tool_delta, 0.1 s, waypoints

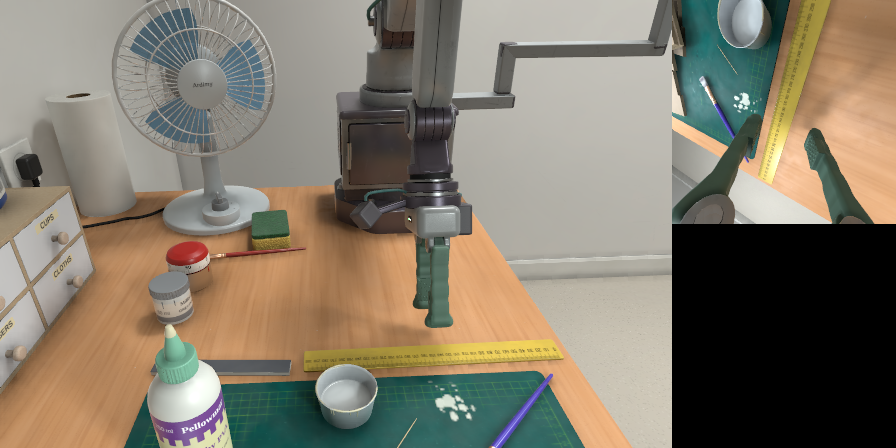R 107 345 448, 1 94 -35, -4 35 94, 55. Camera 405, -1 46 89, 100 2 0

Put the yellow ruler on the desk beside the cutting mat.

R500481444499500499505
